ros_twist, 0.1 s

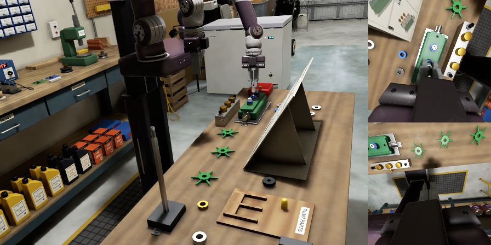R 279 -249 1078, 0 0 -100, 8 -100 0, 5. L 401 37 932, 5 -35 -94, -99 -15 0, 13. Base. Camera 772 -1284 1385, -44 80 -40, 89 44 -11

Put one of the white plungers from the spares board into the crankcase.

right_twist: {linear: {x: 0.003, y: -0.001, z: -0.001}, angular: {x: 0.00, y: 0.00, z: 0.00}}
right_gripper: {position: 0.000}
left_twist: {linear: {x: 0.002, y: 0.000, z: -0.021}, angular: {x: 0.00, y: 0.00, z: 0.00}}
left_gripper: {position: 0.000}
cmd_vel: {linear: {x: 0.000, y: 0.000}, angular: {z: 0.00}}
